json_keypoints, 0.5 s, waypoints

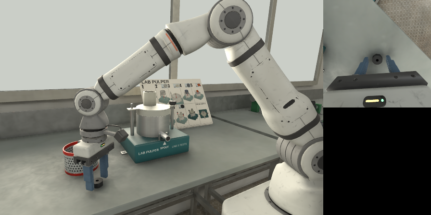R 331 503 22, 0 0 -100, -69 72 0, 52. Camera -162 568 332, 86 -46 -21, -47 -88 2
{"arm": {"points": [331.0, 503.6, 141.9, 356.0, 477.5, 22.0, 306.4, 529.3, 21.8]}}

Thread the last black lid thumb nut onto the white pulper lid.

{"arm": {"points": [331.1, 504.0, 135.7, 347.2, 487.4, 15.8, 315.6, 520.4, 15.7]}}
